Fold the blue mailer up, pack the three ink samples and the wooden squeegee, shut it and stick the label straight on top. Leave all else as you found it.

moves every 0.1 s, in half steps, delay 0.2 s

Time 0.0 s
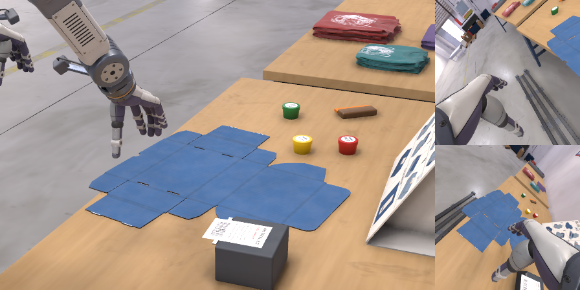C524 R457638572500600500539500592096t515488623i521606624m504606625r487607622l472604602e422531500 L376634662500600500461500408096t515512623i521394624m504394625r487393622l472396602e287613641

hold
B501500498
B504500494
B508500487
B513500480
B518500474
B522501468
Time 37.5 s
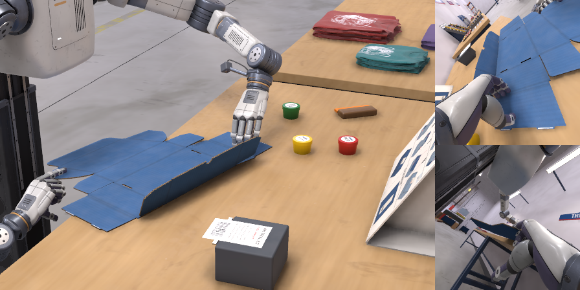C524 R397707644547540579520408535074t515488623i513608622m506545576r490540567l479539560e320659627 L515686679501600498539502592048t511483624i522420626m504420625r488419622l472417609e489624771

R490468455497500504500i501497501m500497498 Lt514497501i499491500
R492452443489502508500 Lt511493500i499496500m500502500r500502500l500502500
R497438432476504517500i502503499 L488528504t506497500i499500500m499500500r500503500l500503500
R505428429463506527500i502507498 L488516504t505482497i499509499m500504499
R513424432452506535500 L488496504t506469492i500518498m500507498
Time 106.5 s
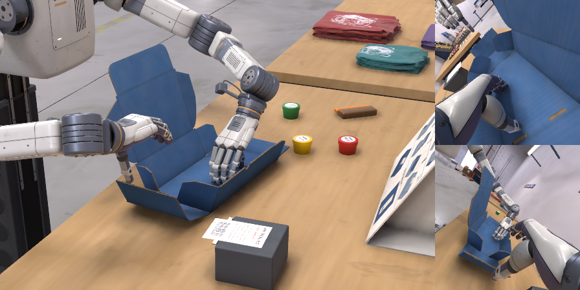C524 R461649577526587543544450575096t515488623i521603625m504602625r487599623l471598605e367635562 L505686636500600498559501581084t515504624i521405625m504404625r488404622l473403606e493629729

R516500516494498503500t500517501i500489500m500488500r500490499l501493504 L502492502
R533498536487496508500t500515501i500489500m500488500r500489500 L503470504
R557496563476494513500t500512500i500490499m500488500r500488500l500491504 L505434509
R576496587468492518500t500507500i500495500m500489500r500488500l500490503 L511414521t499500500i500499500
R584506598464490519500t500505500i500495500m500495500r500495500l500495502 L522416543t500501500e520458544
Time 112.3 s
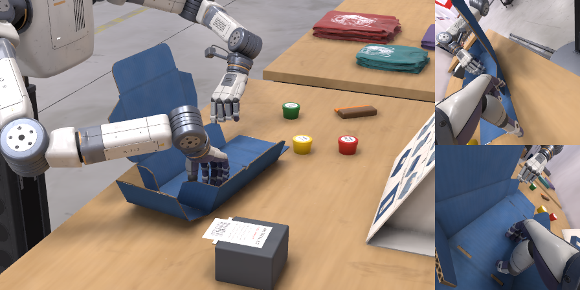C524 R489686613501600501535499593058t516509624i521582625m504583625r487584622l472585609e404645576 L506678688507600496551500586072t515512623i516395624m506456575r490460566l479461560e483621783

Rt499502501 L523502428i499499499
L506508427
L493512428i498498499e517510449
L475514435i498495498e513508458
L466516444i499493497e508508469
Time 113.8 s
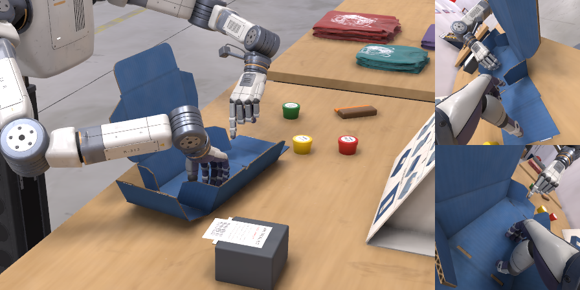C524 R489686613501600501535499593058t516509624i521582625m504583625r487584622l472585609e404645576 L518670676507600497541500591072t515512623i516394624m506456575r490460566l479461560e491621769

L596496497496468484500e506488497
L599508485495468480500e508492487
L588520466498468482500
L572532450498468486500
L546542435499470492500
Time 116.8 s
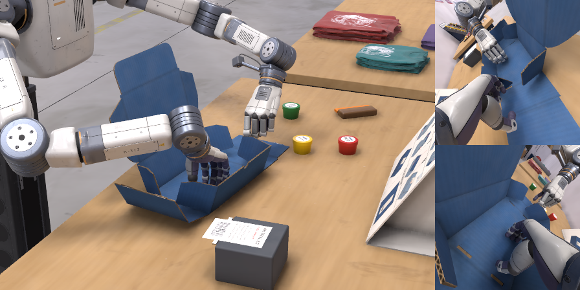C524 R489686613501600500536499593058t516509624i521582625m504583625r487584622l472585609e404645576 L523678669499600499540501592015t516475614i518434605m506456572r490460564l479461558e494624756

L539512547491510507500t499513495m500500502r500500502
L540520543489514508500m500500503r500500502e497504504
L537526533489514506500i499496501e503504492
L531532524491512505500t500501499
L522538515495508505500
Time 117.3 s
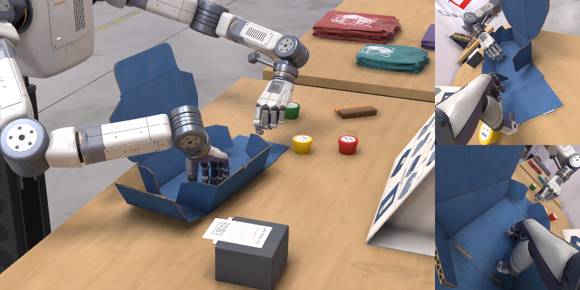C524 R489686613501600500536499593058t516509624i521582625m504583625r487584622l472585609e404645576 L531681680494599490548512587032t515486609i516421609m506456574r490460566l478461559e492625760

L515538508
L510536501
L508528497
L505522495
L505518495
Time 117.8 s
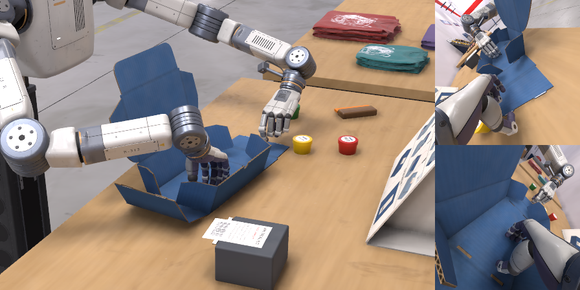C524 R489686613501600500536499593058t516509624i521582625m504583625r487584622l472585609e404645576 L533688682492599488550514585032t516486608i516421609m506456575r490460566l478461559e492628756

L505520495500502500500
L505522495
L503518496
hold
hold
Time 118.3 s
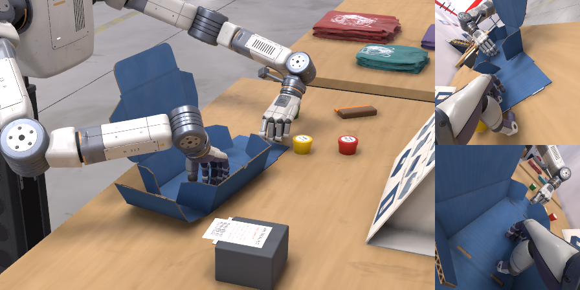C524 R489686613501600500536499593058t516510624i521582625m504583625r487584622l472585609e404645576 L533690682493599488551514585032t516485608i516421609m506456575r490460566l478461559e491629755

L503514494
L498514488
L495514480
L493516479t500501501
L495516480t500501502
L496516482
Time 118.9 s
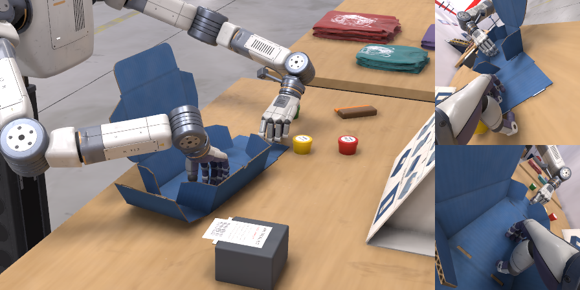C524 R489686613501600500536499593058t516509624i521582625m504583625r487584622l472585609e404645576 L532690681493599488551514585032t516485607i516421609m506456575r490460566l478461559e491630754

L494516483
hold
L496516486t500498501
L496514486t500497501
L496508486
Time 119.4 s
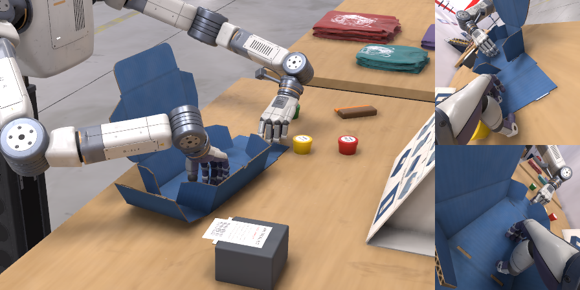C524 R489686613501600500536499593058t516509624i521582625m504582625r487584622l472585609e404645576 L532690679494599489551513585034t516488609i516421609m506456575r490460566l478461559e491630754

L496504486t500496500
L498500486t500495500
L498496488
L499488490t500494498
L501484490t500493498
L501480490500500502500t501492497
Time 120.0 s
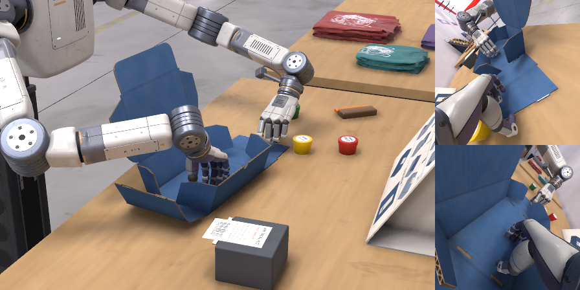C524 R489686613501600500536499593058t516509624i521582625m504582625r487584622l472585609e404645576 L531688679493599488551514585035t515489610i516421609m506456575r490460566l478461559e492629755

L492468483504500499500
L483456476506500499500t501493497e508474515
L483466476506500499500t501493497
L490488483
Lt501500500
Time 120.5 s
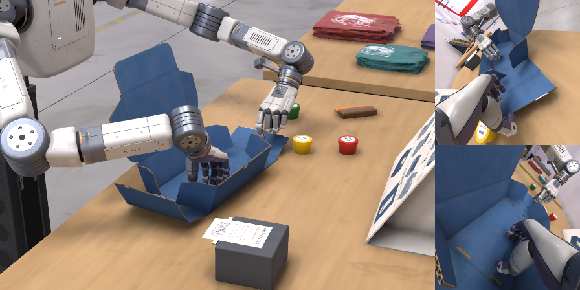C524 R489686613501600500535499593058t516509624i521582625m504583625r487584622l472585609e404645576 L529679677494599491551511586029t515483607i516421609m506456575r490460566l478461559e493625758

Lt500504501
Lt500505502
L505504495
L506506497
L511512507498500502500
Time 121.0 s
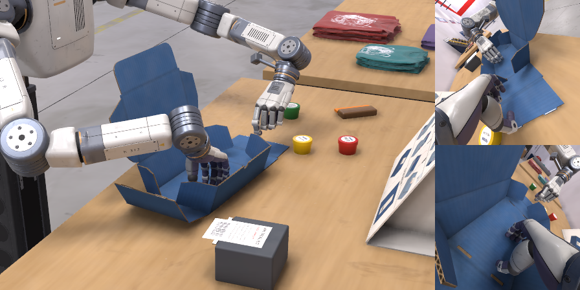C524 R489686613501600500535499593058t516510624i521582625m504583625r487584622l472585609e404645576 L529679677494599491550510586031t516485608i516421609m506456575r490460566l478461559e493625758

L518524518496500503500
L522538527496500503500
L522550527496500503500
L517548518
L510538503
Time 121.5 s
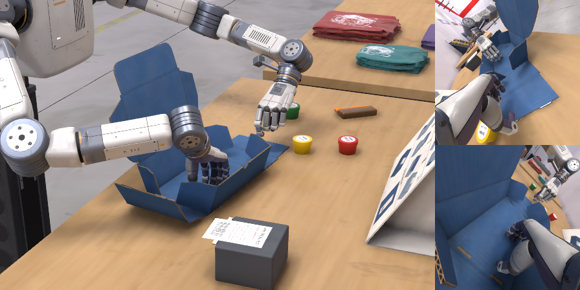C524 R489686613501600500535499593058t516510624i521582625m504583625r487584622l472585609e404645576 L531683681493599489550513585032t516486608i516421609m506456575r490460566l478461559e492627759

L503532496
L503530492
L500520488
L495518480
L493518479t499500501
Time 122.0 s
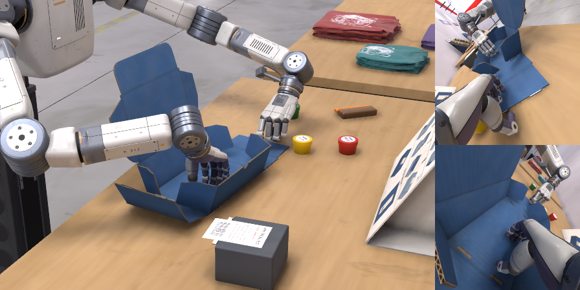C524 R489686613501600500536499593058t516510624i521582625m504583625r487584622l472585609e404645576 L532690683493599488550514585032t516485608i516421609m506456575r490460566l478461559e491630757

L493518479
L493516481501502504500
L494516483
L496516484
hold
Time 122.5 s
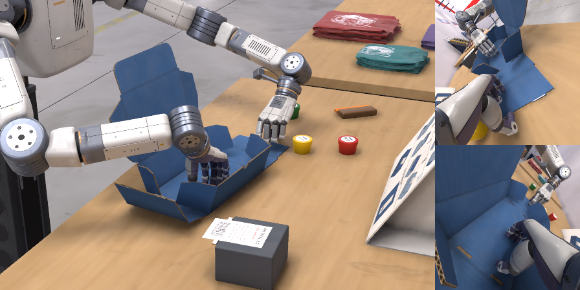C524 R489686613501600500536499593058t516509624i521582625m504583625r487584622l472585609e404645576 L530690680494599489550513585032t515486608i516421609m506456575r490460566l478461559e491630756

L498518486t500499501
hold
Lt500499502
L498516486t500498502
L498510484
L500506484
L502502484t499497501
L502498484t499496500
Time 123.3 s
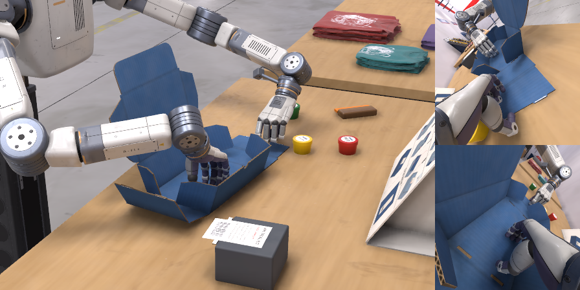C524 R489686613501600500536499593058t516509624i521582625m504583625r487584622l472585609e404645576 L530690679493599489550513585034t516488609i516421609m506456575r490460566l478461559e491630756

L502492486t498495499
L502488488t498494498
L504484487t497493498
L500474484500500500500t497493497e509484505
L495456476504500497500t497493497
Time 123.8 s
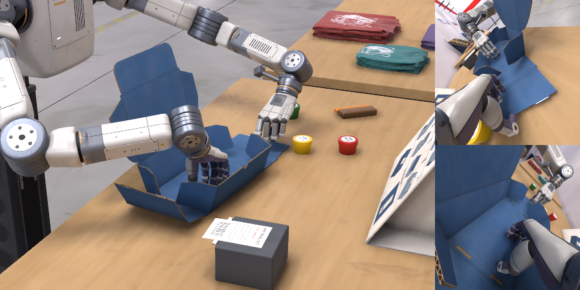C524 R489686613501600500536499593058t516509624i521582625m504583625r487584622l472585609e404645576 L530687679493599489550513585035t517488610i516421609m506456575r490460566l478461559e491629756

L493456475506500497500t496492497
L495476476
hold
L502504486500502502500t497494498
hold
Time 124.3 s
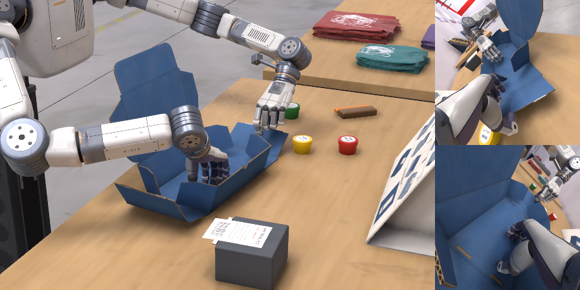C524 R489686613501600500536499593058t516509624i521582625m504582625r487584622l472585609e404645576 L529679677495599491550510586032t516486608i516421609m506456575r490460566l478461559e493625758

hold
L502506488
L500506486t499498500i501505499
L496506484496502503500t499500500
L490504483495502505500t499500500
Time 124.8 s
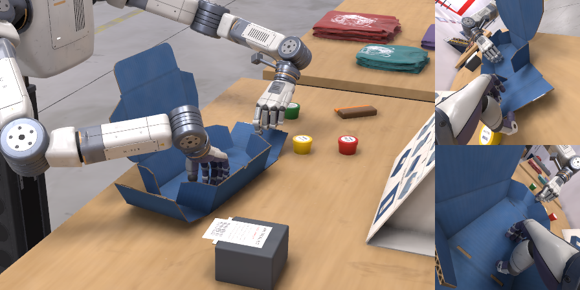C524 R489686613501600500536499593058t516509624i521582625m504582625r487584622l472585609e404645576 L529679677494599491550510586031t516485608i516422609m506456575r490460566l478461559e493625758

L486500484495502505500t500499500i501505500
L482492484i501505500
L480490485i500505500
L482488486i500505500
L482490488i500505500
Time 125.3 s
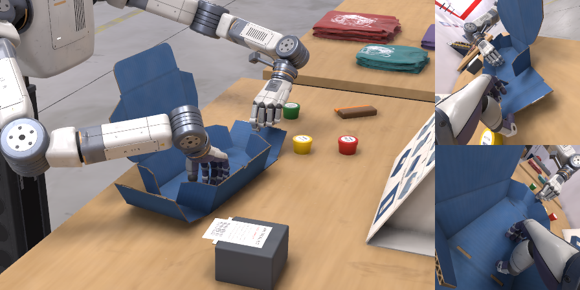C524 R489686613501600500536499593058t516509624i521582625m504583625r487584622l472585609e404645576 L526677676493599488551514585029t514487608i517430608m506456575r490460566l478461559e492625760

L483490490i501505500
L485492492504500501500i501505500
L487494490506500499500i501505500
L489496489506500497500t501500500i500505500
L493496491506500497500i500505499
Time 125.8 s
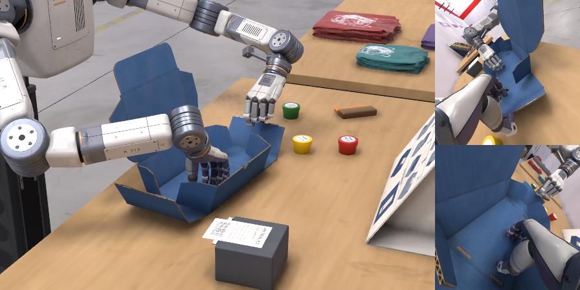C524 R489686613501600500535499593058t516509624i521582625m504583625r487584622l472585609e404645576 L522673675494599490551512585024t514486608i518437608m506456575r490460566l478461559e492624762

L497496490508500499500i500505500
L501498490508500501500i500505500
L501502490508500501500i500505500
L501502490508500501500t501499500i501506499
L501502490508500501500i500501499
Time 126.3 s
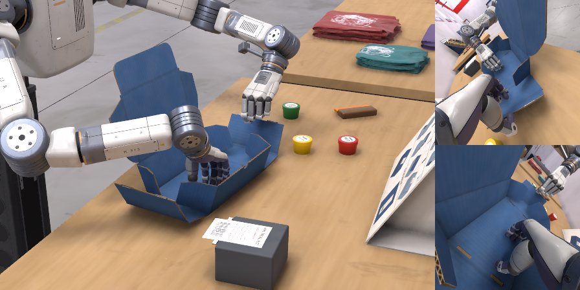C524 R489686613501600500535499593058t516509624i521582625m504583625r487584622l472585609e404645576 L520671674495600496551506586021t514487609i519445608m506457574r490460566l478461559e493623761

L501504490508500501500t502494500i501503497m500500498r500500499l501500499
L498508488510500499500t502488499i502507495m500500497r500500497l501500497
L496512482516500500500t502484497i502511493m500500497
L488518469530500498500i501508495m500500497r500500497l501500497e518482451
L482526458544498496500t503485493i502511496m500500497r500500497l501499497e522476424
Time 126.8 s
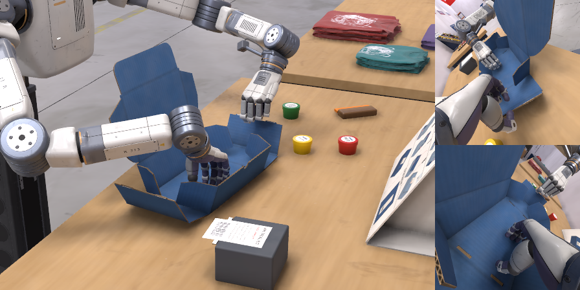C524 R489686613501600500535499593058t516509624i521582625m504583625r487584622l472585609e404645576 L519672673496600504551499586007t515477608i521453603m506457572r490460563l479461557e494621758

L477534451554496495500t503486494m500500497e519478401
L480534454550496495500t502490495i501505499m500500497r500500497l500500498e513482399
L488528469532498498500t501492495m500500497r500499497l500500498e505490433
L498516484t501492494m500500497l500500498e500500472
L503492494t501491493i502508494m500500497r500499498l500499498e501494496
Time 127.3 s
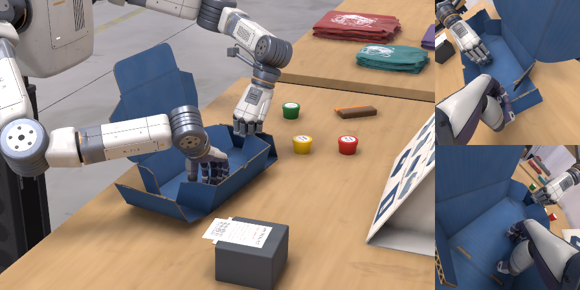C524 R489686613501600500536499593058t516510624i521583625m504583625r487584622l472585609e404645576 L514676665499593538549467581000t518466607i521455604m506456567r490460559l479460553e498616738

L503468492t501491493i502509493r500499499
L500448484500500500500t500493496i502509493m500499498r500499499l500499499
L493446477498500500500t500494496i501505495r500499499l500499499
L488452467t501493495i502506494m500499499r499499499
L485464460i502507494r499498499
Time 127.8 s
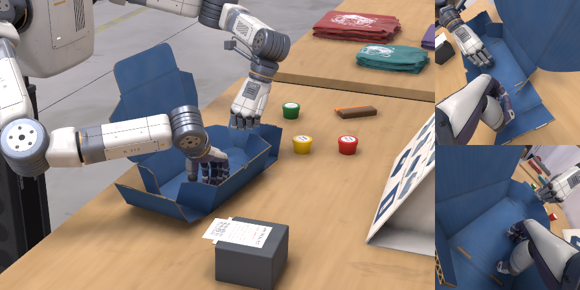C524 R489686613501600500535499593058t516509624i521582625m504583625r487584622l472585609e404645576 L513667663499593538549467581000t518464605i520455605m506456563r490459557l478459551e499613737

L484478454504500501500t501493496
L484490458
L492498473
Lt500496497i501505496m500499498r500499499l500499499
Lt500502499i500500499m500499497r500499498l500499498
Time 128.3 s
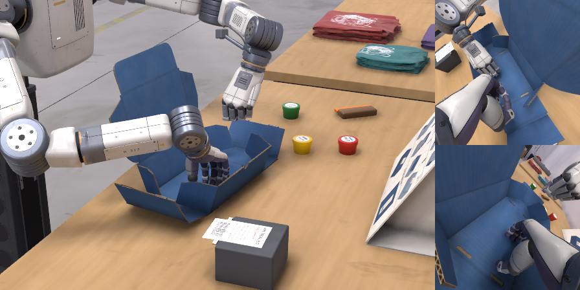C524 R489686613501600500535499593058t516510624i521582625m504583625r487584622l472585609e404645576 L508660655499592539549466581000t518463604i520454605m506455563r490457556l478459551e499610730

L511508505498500500500t500506501i500496502l500499499
L526512531484502502500t500506501m500501502r500501501l501501501
L541516553470502504500t500503501m500501505r500502504l501502503
L544522561463502507500t501495498i501504497m500501505r500502504l501502504e492526604
L537522550466502504500t501493498i501506496m500501504r500501502l500501501
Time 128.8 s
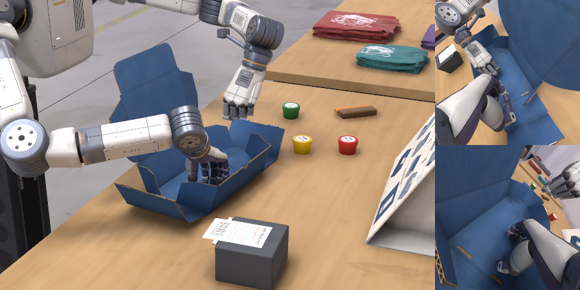C524 R489686613501600500535499593058t516510624i521583625m504583625r487584622l472585609e404645576 L511661660499596530550475583002t518469605i520450607m506455563r490457556l478459551e499613740

L524516525480502503500t500499499i499498499m500501504r500501503l500500502
Lt499505500i498484503m500500506r500501504l501501505
Lt498509501i497481502m500500503
Lt499510503i497481502m500500502l500500503
Lt499506502i498490501m500500504r500500502l500500502
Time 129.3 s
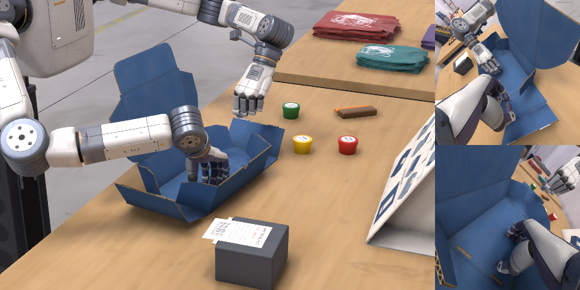C524 R489686613501600500536499593058t516509624i521582625m504583625r487584622l472585609e404645576 L515664667497599514551490585010t517472605i518437607m506456570r490459562l479461557e497616751

Lt500503501r500500502l500500502
Lr500500502
L505502495r500500502
L505490495
L508476497498500502500
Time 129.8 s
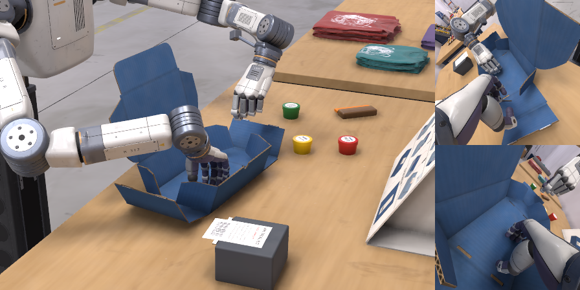C524 R489686613501600500536499593058t516509624i521582625m504583625r487584622l472585609e404645576 L515664667497599514551489585018t517476606i517430608m506456574r490459565l478461559e498616751

L510460503493500505500r500500501
L518456512481498509500
L526462527464498517500
L534476540449498523500
L539484547441498526500
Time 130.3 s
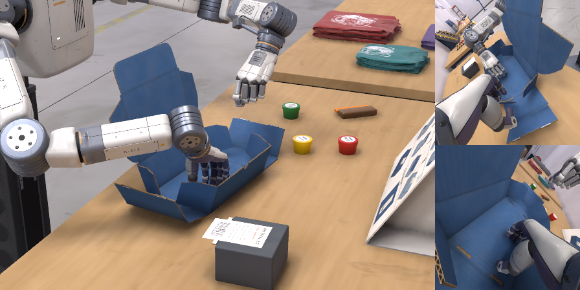C524 R489686613501600500535499593058t516509624i521582625m504583625r487584622l472585609e404645576 L517654669491600500551504586018t517476606i517430608m506456574r490459566l478461559e497615757

L536488546443498526500
L531492536454498520500
L523498521470498514500e486518518
L513502506485500508500
L508504499
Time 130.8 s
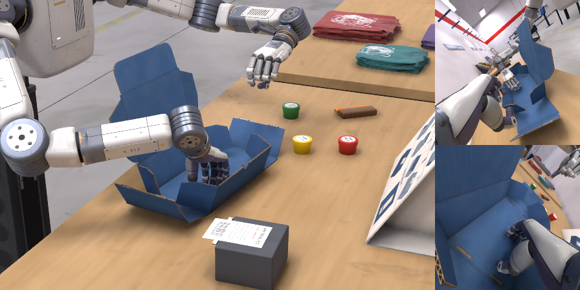C524 R489686613501600500536499593058t516509624i521582625m504583625r487584622l472585609e404645576 L523649679475587458544549575018t517476606i517430608m506456574r490459566l478461559e490624768

hold
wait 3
L505506493
L505508493
hold
hold
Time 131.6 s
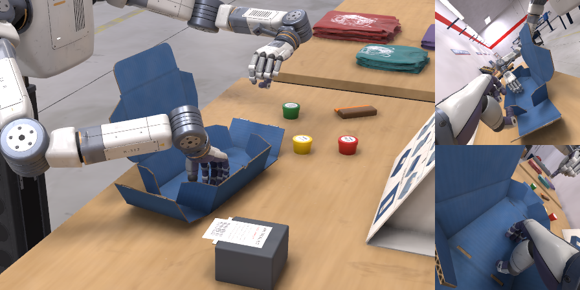C524 R489686613501600500535499593058t516509624i521582625m504583625r487584622l472585609e404645576 L523649679474587457544550574018t517476606i517430608m506456574r490459566l478461559e490624768

hold
Lt500500501i500499501
Lt500503506i499495508m500500507r500501502
Lt501514515i500483516m499494525r500503515l501503508
Lt500525517i501471515m498469545r498485544l500497531
Lt500530510i504475507m499446541r497447552l496470547
Lt499522502i502489501m502446524r498433536l492439535
